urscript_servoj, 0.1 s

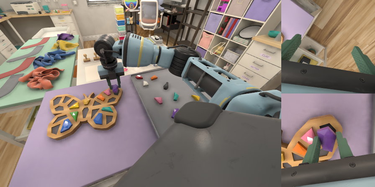R joints 113 37 -74 83 -99 99 69, 597 -240 58, 0 -1 -100, -43 -90 0, 34. L joints 15 126 40 110 128 -94 39, 414 335 286, 0 0 -100, 0 100 0, 110. Torso joints 329. Base. Head -43 46. Camera 198 -55 431, 51 -47 -72, -68 -73 0
servoj([1.9692, 0.6478, -1.2970, 1.4512, -1.7311, 1.7259, 1.2129]) # right
rq_move(175) # right
servoj([0.2616, 2.1991, 0.6985, 1.9169, 2.2393, -1.6336, 0.6831]) # left
rq_move(0) # left
set_torso([0.329])
set_base([0.000, 0.000, 0.0000])
set_head([-0.7487, 0.8003])

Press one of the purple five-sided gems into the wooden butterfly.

servoj([1.9688, 0.6506, -1.2966, 1.4541, -1.7305, 1.7259, 1.2126]) # right
rq_move(195) # right
set_head([-0.7474, 0.8001])
